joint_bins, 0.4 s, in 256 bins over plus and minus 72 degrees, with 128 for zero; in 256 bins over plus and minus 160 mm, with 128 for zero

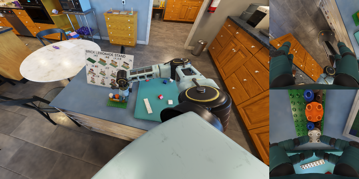R joints 59 57 -81 106 -113 78 -78, 430 -242 60, 1 -2 -100, 63 -78 2, 20, tips 19 -17 108, 19 19 108, -19 9 105, -19 -10 105. L joints 2 136 27 86 139 -113 108, 354 354 564, 0 0 -100, 0 -100 0, 112, tips 19 66 131, 19 -66 131, -19 -66 131, -19 66 131. Torso joints 804. Base. Head -41 52. Camera 107 -49 647, 46 -40 -79, -66 -75 0

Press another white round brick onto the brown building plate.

129 130 129 130 129 130 128 78 128 121 128 128 133 128 128 139 131 128 117 131 129 127 128 129 128 128 128 255 128 128 128 128 128 128 128 128 128 128 128 128 128 128 128 128 128 128
